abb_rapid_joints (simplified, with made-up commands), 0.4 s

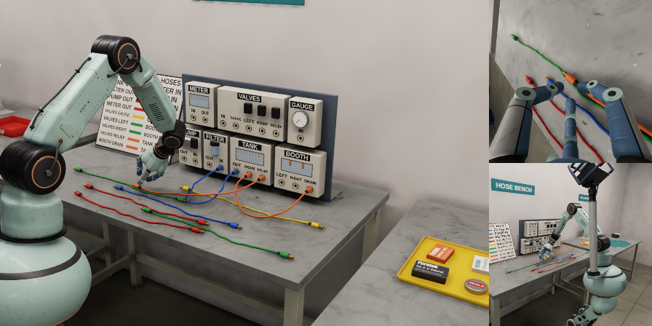R joints 4 36 105 -119 -49 -136, 484 125 52, 7 65 -76, -9 -75 -65, 25, tips 0 -21 146, 18 10 147, -18 11 146. Torso joints 256. Base. Camera -787 -1092 748, 79 50 -35, 53 -85 1
MoveAbsJ [4.2,35.7,104.6,-119.3,-48.9,-136.3], v10, fine, tool0;
g_MoveTo 25.2;
Set_thumb [0.0,-20.7,146.4];
Set_index [17.8,10.4,146.8];
Set_middle [-17.6,10.6,146.5];
Set_torso [256.2];
Set_base [0.0,0.0,0.0];

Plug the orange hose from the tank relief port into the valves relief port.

MoveAbsJ [4.5,41.8,101.6,-110.9,-56.1,-145.2], v100, fine, tool0;
g_MoveTo 25.7;
Set_thumb [0.0,-20.8,146.4];
Set_index [17.7,10.3,146.9];
Set_middle [-17.6,10.7,146.4];
Set_base [0.2,0.0,0.0];
